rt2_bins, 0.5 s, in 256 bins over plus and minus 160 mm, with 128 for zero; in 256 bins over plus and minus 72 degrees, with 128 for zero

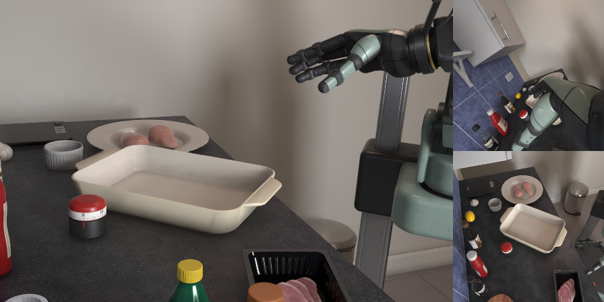R 554 -245 346, 47 -76 -45, -82 -56 9, 96, tips 15 -12 123, 21 106 124, 4 106 125, -13 107 122. Camera 1345 -79 492, -89 -32 -32, -35 93 4

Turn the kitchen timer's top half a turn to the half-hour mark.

0 126 118 124 130 134 140 0 128 128 128 128 128 128 128 128 128 128 128 128
